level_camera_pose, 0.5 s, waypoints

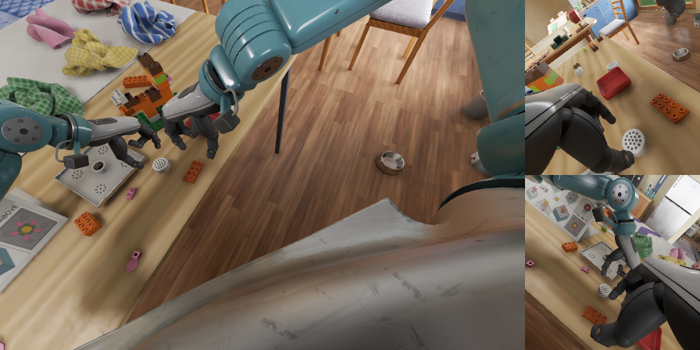R -127 327 225, -7 98 -18, -95 -1 32, 28, tips 16 17 124, 15 77 125, 6 44 74. L -281 426 276, 15 99 -8, -42 0 -91, 30, tips 15 -16 124, 15 -78 125, 6 -44 74. Base. Camera 489, 0 89 46, 100 0 0
R468582306493598482405499532028t500500500i500500500m500500500 L430607319515599492458500409030t500500500i500500500m500500500 B500500500

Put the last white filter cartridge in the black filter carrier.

Rm500500499 L430609320516599493458500409030t500499500
